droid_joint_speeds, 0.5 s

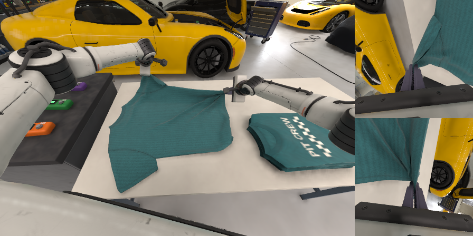R joints 82 19 -103 47 66 -30 -51, 798 -170 66, 74 12 -67, 66 11 75, 4. L joints 93 25 -103 53 -126 64 148, 767 341 162, 60 41 -69, -71 -12 -69, 3. Torso joints 343. Base. Head 11 49. Camera 147 15 510, 65 13 -75, 20 -98 0

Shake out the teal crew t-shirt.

[0.11, 0.08, -0.09, 0.19, 0.06, -0.12, 0.07, 0.99, 0.16, 0.26, 0.01, 0.57, -0.04, 0.26, 0.18, 1.00, 0.001, 0.000, 0.000, 0.000, 0.00, 0.00]
